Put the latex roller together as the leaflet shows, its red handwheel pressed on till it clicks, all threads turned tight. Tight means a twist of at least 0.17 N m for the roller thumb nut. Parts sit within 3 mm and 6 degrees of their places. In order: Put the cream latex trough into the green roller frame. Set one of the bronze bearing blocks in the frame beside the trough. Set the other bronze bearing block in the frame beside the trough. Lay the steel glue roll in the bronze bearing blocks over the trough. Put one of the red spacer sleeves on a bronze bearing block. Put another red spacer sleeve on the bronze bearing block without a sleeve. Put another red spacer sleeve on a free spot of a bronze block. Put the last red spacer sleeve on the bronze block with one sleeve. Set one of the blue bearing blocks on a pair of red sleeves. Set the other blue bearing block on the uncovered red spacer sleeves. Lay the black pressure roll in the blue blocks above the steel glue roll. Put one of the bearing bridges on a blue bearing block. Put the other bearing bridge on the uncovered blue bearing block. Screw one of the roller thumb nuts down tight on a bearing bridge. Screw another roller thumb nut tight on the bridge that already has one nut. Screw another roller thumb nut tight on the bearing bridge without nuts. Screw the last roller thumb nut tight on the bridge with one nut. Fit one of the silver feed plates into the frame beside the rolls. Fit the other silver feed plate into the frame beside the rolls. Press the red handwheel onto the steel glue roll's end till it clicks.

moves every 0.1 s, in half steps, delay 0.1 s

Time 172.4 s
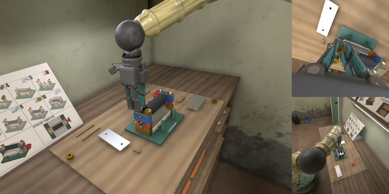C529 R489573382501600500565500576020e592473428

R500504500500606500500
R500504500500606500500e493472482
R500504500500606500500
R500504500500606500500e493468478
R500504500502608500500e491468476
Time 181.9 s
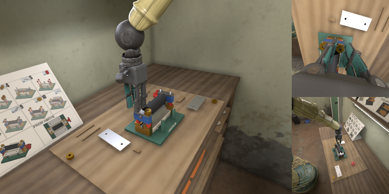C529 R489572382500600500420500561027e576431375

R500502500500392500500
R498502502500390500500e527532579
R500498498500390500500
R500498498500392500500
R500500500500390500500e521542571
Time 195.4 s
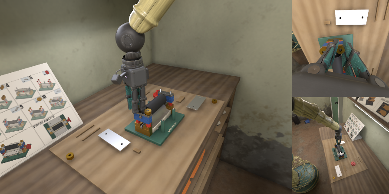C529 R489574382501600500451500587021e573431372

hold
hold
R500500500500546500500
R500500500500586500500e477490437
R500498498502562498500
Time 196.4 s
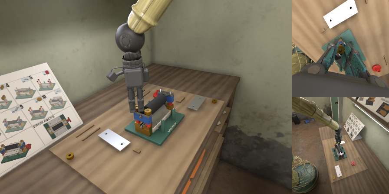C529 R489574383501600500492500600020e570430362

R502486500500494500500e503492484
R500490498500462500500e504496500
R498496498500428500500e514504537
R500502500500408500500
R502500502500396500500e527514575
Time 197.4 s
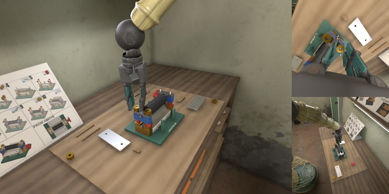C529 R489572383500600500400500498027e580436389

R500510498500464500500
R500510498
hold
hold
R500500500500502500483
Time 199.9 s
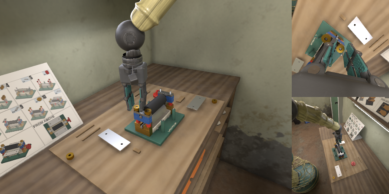C529 R489570383500600500403500523031e580433384

R551454526498458500503
R574480539498438500500
R586506548500426500500e582508584
R590518550500422498500e584518588
R590520548500422498500e588524586
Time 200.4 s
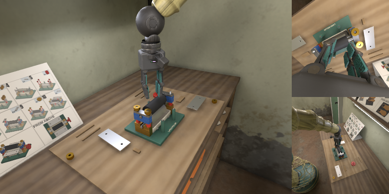C529 R508566394500600500406500465034e602432403

R590518546500422500500e593528580
R592518548502422500500e597532576
R592518548502422498500e599538574
R590518548500420498503
R590518548500422498500
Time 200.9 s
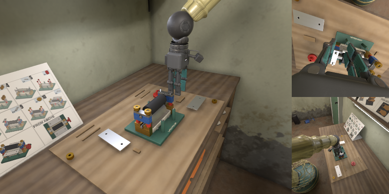C529 R533571407500600500456500410036e629441425

R590518548500422498500e610550557
R592518548500422498500e614558553
R590518548502422500500e616560545
R590520548502422500500e616562537
R590518548502422498503e617566529
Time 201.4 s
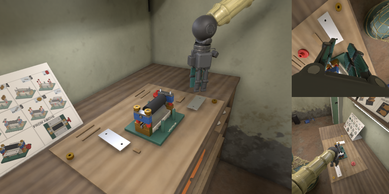C529 R558576421499600499529500404037e661458439

R588520546502426498500e613570521
R584524544500428498500e605570515
R570542539500438498500e580566512
R555562530502452498500e550558510
R533564517502472496500e520542511
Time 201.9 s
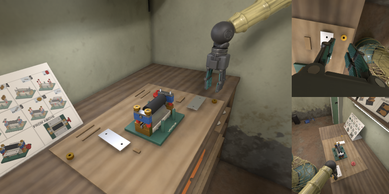C529 R578586432499600499579500439040e687477444

R514548507502488498500
R504530502
R502516500
R500506498
hold
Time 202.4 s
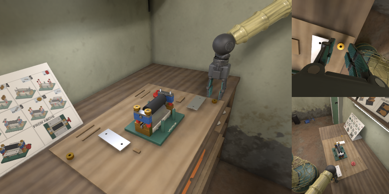C529 R580594433500600500582500443040e686481445

hold
hold
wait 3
R500512498
R500524496500502498500e490514508
R500528496e490514508
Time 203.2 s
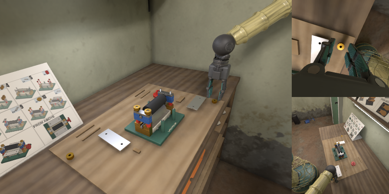C529 R580596433500600500582500443040e685482446

R500524498500500500500e492506504
R500514498e496502502
R500506498e500504502
hold
R500502500
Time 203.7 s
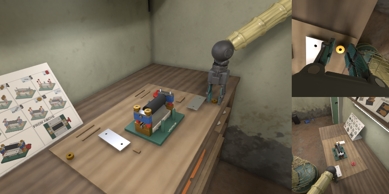C529 R580601432500600499582499442040e683483447

R500500500500500500470
hold
hold
hold
hold
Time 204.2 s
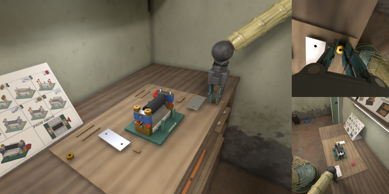C529 R580601432500600499582499442021e683483447

hold
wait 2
R498480498500498500500
R490458496500492500500
R465444484500474500500e476474497
R437444473500452500500e444464500
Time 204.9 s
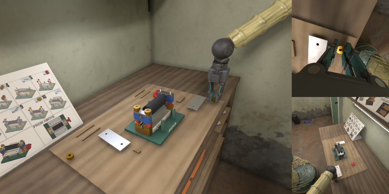C529 R579595432500600499585500447021e682479446

R419446468500438500500e420452496
R413448466500434500500e414454494
R413446466498432500500e416460492
R413446466498432502500e420466490
R411448466498432502500e422468489
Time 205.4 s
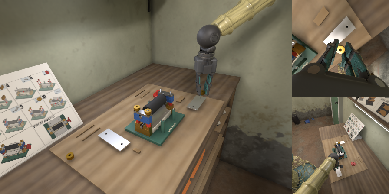C529 R556581423502600500600498503021e659467444

R411448466500432502500e424474489
R413448466500432502500e427480487
R413448466500432502500e429482485
R415452468500434502500e429486483
R421460470498442502500e435490485
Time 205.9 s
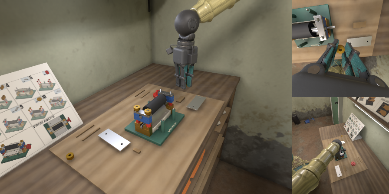C529 R533567414501600500578499563021e638461439

R449490480498460500500e452500492
R476518491500480500500e470510499
R492524498500492502500
R498514500
hold
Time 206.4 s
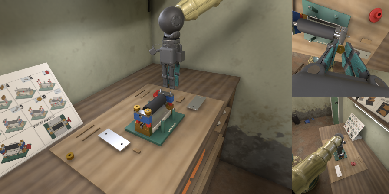C529 R523567410501600499559500581021e630462438

R500500498
hold
hold
hold
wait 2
R500506500
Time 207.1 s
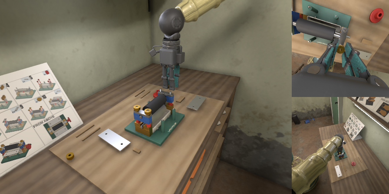C529 R523568410501600499559500581021e629462438

R502512500502502500500
R500514498
R500512498
R500512498
R500512498
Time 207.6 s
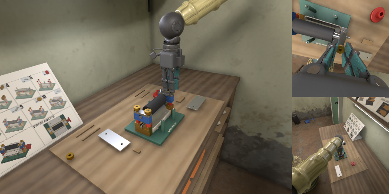C529 R523571410501600500559499580021e628463438

R500510500
R500508500
R500504498
hold
hold
R500504500500544500500
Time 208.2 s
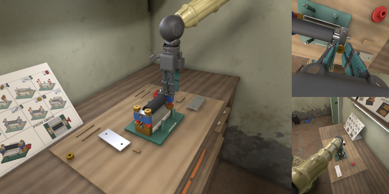C529 R523573410501600500559500580021e628463438

R500504500500588500500e493478488
R500504500500604500500
R500504500500606500500e487468479
R500504500502608500500
R500504500502612500500e481460469
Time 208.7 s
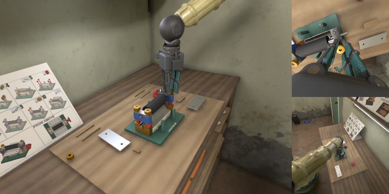C529 R523573410500600499599500512021e625455433

R500504500500612500500
R500504500500612500500
R500504500500610498500e472454459
R500504498500612498500
R500504500500612498500e466452450
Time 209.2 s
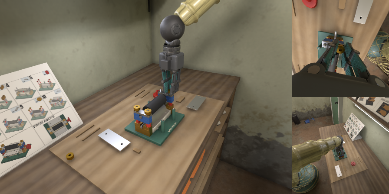C529 R523573410500600499560500420021e619442422

R500504500500612498500
R500504500500610498500e461454440
R500504500500610498500
R500504500500612498500e455458434
R500504498500612498500
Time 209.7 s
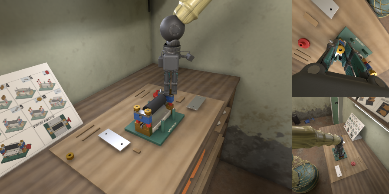C529 R523573410500600499460499408021e608430406

R502504500500610498500e451466428
R502504498500610498500
R502504498500610498500e449476426
R502504498500612498500
R502504498500612498500
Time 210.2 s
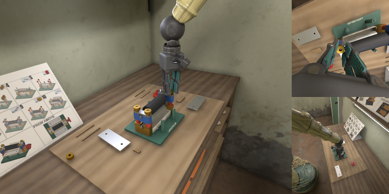C529 R523573410500600500401500488021e596422386

R502504498500610498500e447490426
R502504498500610498500
R502504500500608498500
R502504500500574498500e464502450
R502504498500530498500
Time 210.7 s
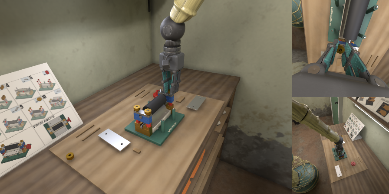C529 R523573410499600500437500577021e585420368

R502504500
hold
R502504500500500498510
R502504500500496498506
R500502500500486498500
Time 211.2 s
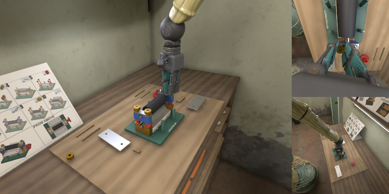C529 R523573411500600500442500581031e584421368

R500498498500454498500
R500498498500416500500e537500558
R500500500500396500500
R502500502500392500500
R500500498500392500500e553516578
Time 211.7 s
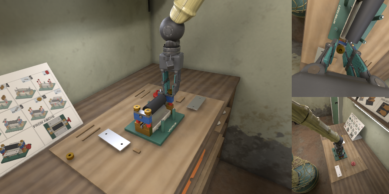C529 R523573411501600500404500528027e593421381

R498498496500392500500
R500500500498392500500
R500500502498392500500
R500500500500390500500e547534576
R500500498500392500500
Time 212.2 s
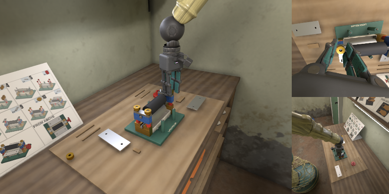C529 R523573410501600500427500431027e606428402

R500500498500392500500
R500500500500392500500e543546566
R500500500500392500500
R500500500500392500500
R498500498498392500500e534550556
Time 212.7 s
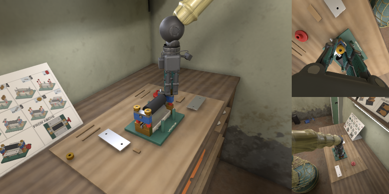C529 R523573410501600500522500402027e616440419

R498500498498392500500
R500500500500392500500e528550547
R500500498500392502500
R500500498500392500500
R500500498500392500500e519542533
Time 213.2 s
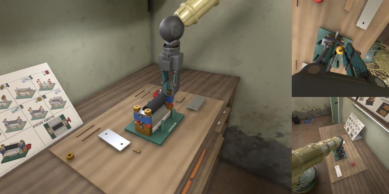C529 R523573410501600500595499469027e623453431

R500500498500394500500
R500502500500394500500e517538527
R500500500500396500500
R500500498500398500500e513534521
R500498498500424500500
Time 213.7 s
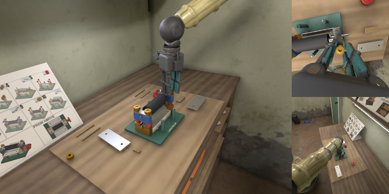C529 R523573410501600500577499563027e627463438

R500500498500466500500
hold
R500500498500500500483
hold
hold
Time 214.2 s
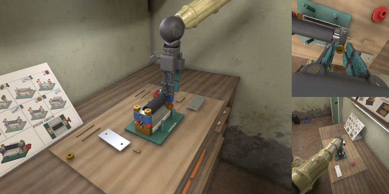C529 R523573410500600500559500581021e628464439

hold
hold
R500500500500528500500
R500500500500570500500
R500500500500598500500e491474484
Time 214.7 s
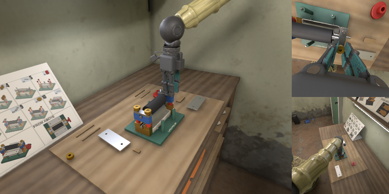C529 R523573410501600500577500564020e627461437

R500500500500604500500
R500500500500604500500e487466477
R500500500500606500500
R500500500500606500500e483462471
R500500500500606500500
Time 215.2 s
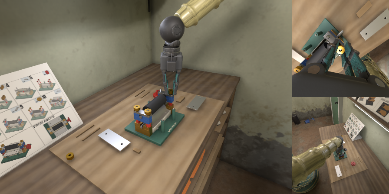C529 R523573410500600499595500469020e623452431

R500500500500608500500e478456463
R500500500500612498500e474454459
R500500500500610498500
R500500500500610498500e468452451
R500500500500610498500
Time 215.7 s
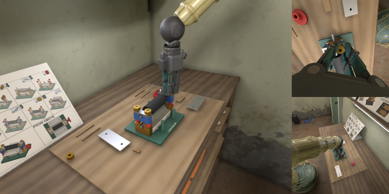C529 R523574410500600499521499402020e616440420

R502500500500610498500e461452438
R502500500500610498500e459456436
R502500498500610498500
R502500498500610498500e451460428
R500500498500610496500
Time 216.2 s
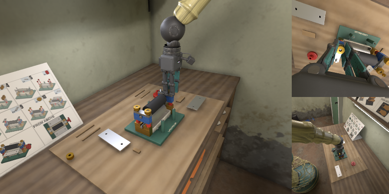C529 R523574410499600499426499433020e606428402

R502500498500610496500e449470424
R502500498502610498500
R502500498502610498500e449478422
R502500498500610498500
R502500500500608498500
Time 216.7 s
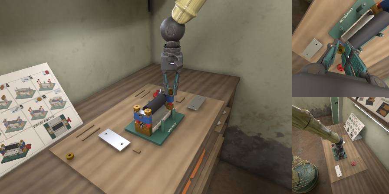C529 R523574410499600500405499531020e593422382

R502500500500610496500
R502498500500592496500e455498432
R502498500502548496500
R502498500502514498500
hold
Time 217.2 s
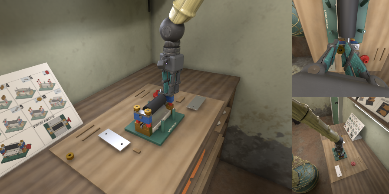C529 R523574410500600500442500581020e585421369

hold
R502498500500492500510
R502498500500480500507
R500500498500444498500
R500502498500410498500e535504560
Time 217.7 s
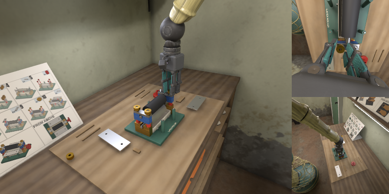C529 R523573411501600500427500568027e587421372

R500500498500394500500
R500500500500392502500
R500500498500392500500e551518576
R498498498500392500500
R498500500500392500500
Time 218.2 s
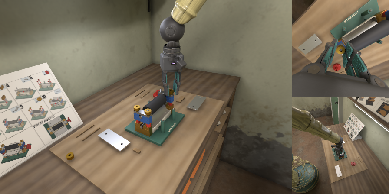C529 R523573410500600500404501473027e600424393

R500500500498392500500
R500500498498392500500e549536576
R500500498500392500500
R500500500500392500500e543542568
R500498498500392500500
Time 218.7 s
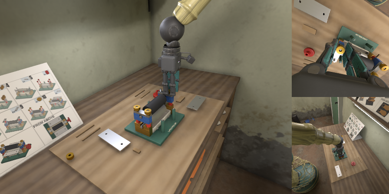C529 R523574410501600500475500403027e612434412

R500500500500392500500e539548562
R500502500500392500500
R500500500500392500500e534550554
R500500498500392500500
R500500498500392500500
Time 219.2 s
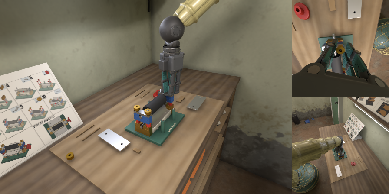C529 R523574410501600500570500428027e621447427

R500500498498390500500e524546537
R498500498498390500500
R500500500500392500500e519544531
R500500498500394500500
R500500498500396500500
